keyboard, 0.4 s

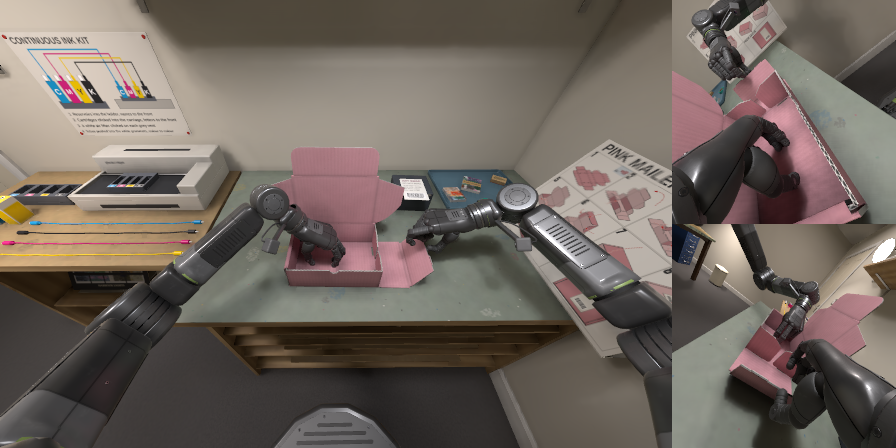R 211 445 363, -40 92 1, -92 -40 2, 19, tips 17 25 103, 16 74 108, 6 44 75, -10 40 66, -21 39 60. L -34 491 355, 1 100 1, -100 1 1, 42, tips 16 -18 124, 22 -75 126, 5 -75 125, -9 -38 58, -21 -38 54. Base. Head -1 38. Camera 509, 0 70 71, 100 0 0

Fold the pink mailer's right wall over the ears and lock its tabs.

R> a11 f3 z3 thumb -1 -4 2 L> x15
